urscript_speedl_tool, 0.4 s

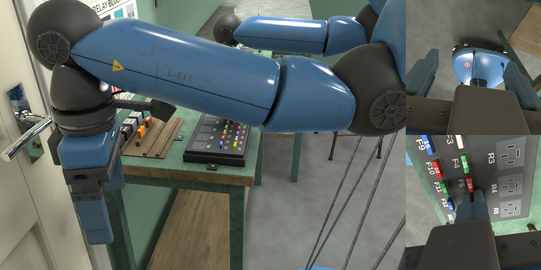R 51 436 832, 0 100 0, -98 0 21, 4. L -140 315 360, 0 100 0, -5 0 100, 94. Base. Camera 1303, -2 51 86, 100 4 0

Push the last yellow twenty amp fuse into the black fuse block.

speedl(in_tool([0.000, 0.000, 0.000, -0.01, 0.00, 0.00]), a=5) # right
rq_move(201) # right
speedl(in_tool([0.000, 0.000, 0.000, 0.00, 0.00, 0.00]), a=5) # left
rq_move(0) # left
set_base([0.000, 0.000, 0.000])
